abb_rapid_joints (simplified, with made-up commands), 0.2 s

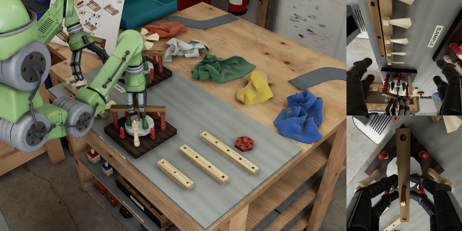R joints -16 -14 64 62 120 147 92, 475 -89 998, 0 -1 -100, 72 69 -1, 19, tips 19 -18 145, 18 18 146, -18 17 146, -18 -18 146. L joints 16 -14 63 60 148 149 -63, 485 197 1013, 3 -45 -89, 100 6 1, 122, tips 18 69 147, 18 -69 147, -18 -69 147, -18 69 147. Torso joints 826. Base. Camera -177 -999 1885, 51 57 -64, 73 -68 -2
T_ROB_R: MoveAbsJ [-15.6,-13.9,64.1,61.9,120.3,146.9,92.3], v10, fine, tool0;
T_ROB_R: g_MoveTo 19.1;
T_ROB_R: Set_thumb [18.8,-17.6,145.3];
T_ROB_R: Set_index [18.4,17.5,146.1];
T_ROB_R: Set_middle [-18.4,17.2,146.2];
T_ROB_R: Set_ring [-18.4,-17.9,146.4];
T_ROB_L: MoveAbsJ [15.9,-13.5,63.2,60.4,147.9,149.1,-62.8], v10, fine, tool0;
T_ROB_L: g_MoveTo 122.2;
T_ROB_L: Set_thumb [18.4,69.1,146.7];
T_ROB_L: Set_index [18.4,-69.1,146.8];
T_ROB_L: Set_middle [-18.4,-69.1,146.8];
T_ROB_L: Set_ring [-18.4,69.1,146.8];
Set_torso [825.7];
Set_base [0.0,0.0,0.0];

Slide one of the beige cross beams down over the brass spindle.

T_ROB_R: MoveAbsJ [-15.6,-13.8,63.8,61.9,120.4,146.8,92.4], v10, fine, tool0;
T_ROB_R: g_MoveTo 20.7;
T_ROB_R: Set_thumb [18.8,-18.6,144.3];
T_ROB_R: Set_index [18.4,19.5,145.1];
T_ROB_R: Set_middle [-18.4,19.2,145.2];
T_ROB_R: Set_ring [-18.4,-18.9,145.4];
T_ROB_L: MoveAbsJ [20.9,-12.2,63.9,55.2,143.8,148.6,-71.3], v300, fine, tool0;
T_ROB_L: g_MoveTo 115.0;
T_ROB_L: Set_thumb [18.4,68.1,146.7];
T_ROB_L: Set_index [18.4,-68.1,146.8];
T_ROB_L: Set_middle [-18.4,-68.1,146.8];
T_ROB_L: Set_ring [-18.4,68.1,146.8];
Set_base [0.1,0.0,0.0];
